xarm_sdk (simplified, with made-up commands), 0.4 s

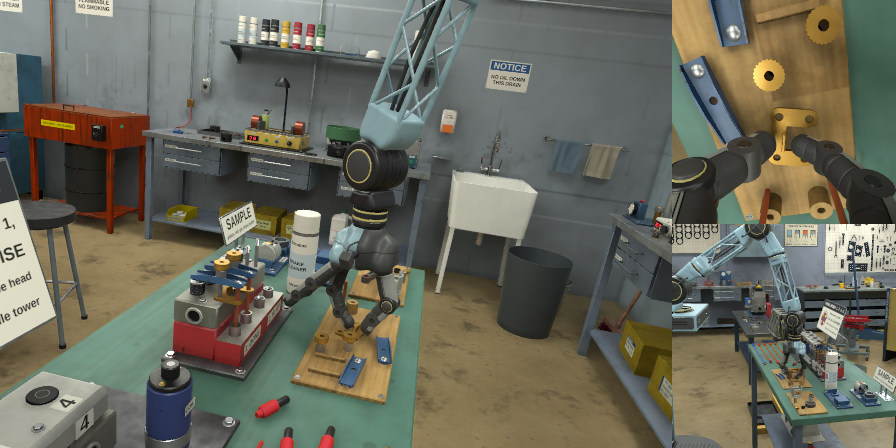R 631 -84 27, -3 0 -100, 100 -5 -3, 13, tips 0 -19 176, 30 125 157, 0 17 178, -30 125 157. Camera 392 674 415, 36 -89 -27, -91 -40 12
arm.set_servo_cartesian([631.4, -84.5, 26.6, -178.2, 0.1, 87.2])
arm.set_gripper_position(70)
arm.move_thumb(0.0, -19.4, 176.1)
arm.move_index(30.3, 125.0, 156.7)
arm.move_middle(0.0, 16.5, 178.1)
arm.move_ring(-30.3, 125.0, 156.7)

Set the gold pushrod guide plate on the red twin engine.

arm.set_servo_cartesian([631.3, -84.6, 26.7, -178.2, 0.1, 87.2])
arm.set_gripper_position(0)
arm.move_thumb(0.0, -11.3, 176.1)
arm.move_index(30.3, 124.9, 156.9)
arm.move_middle(0.0, 9.8, 178.2)
arm.move_ring(-30.3, 124.9, 156.9)
